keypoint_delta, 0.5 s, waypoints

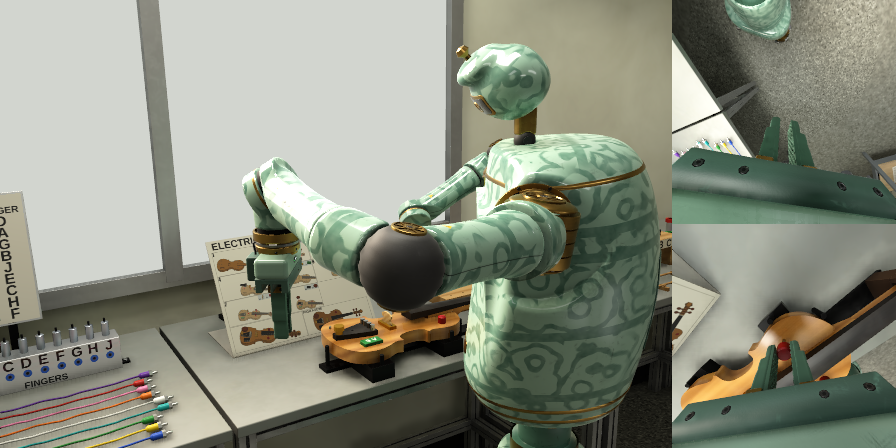R 187 577 1589, 1 100 0, 100 -1 -1, 18. L -91 370 901, 1 100 0, -12 0 -99, 13. Base. Camera 684, -1 23 97, 100 3 0

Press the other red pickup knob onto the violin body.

R503508501513499502480500502 L500500500 B500500500
